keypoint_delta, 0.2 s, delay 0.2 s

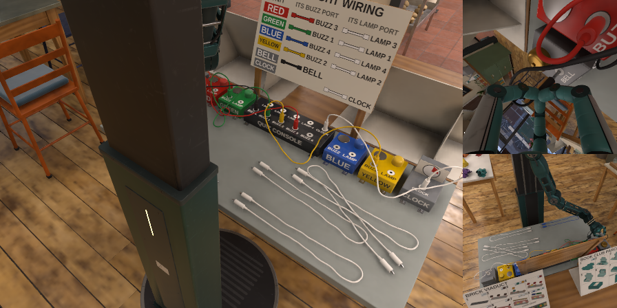R -168 677 1179, -21 69 69, -74 34 -58, 0, tips 0 -9 138, 5 3 134, -8 5 138. Base. Camera 781, 0 70 71, 100 -1 0

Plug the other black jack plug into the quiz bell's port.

R501509495504498503497501498t500515489i488493489m519489483 B500500500
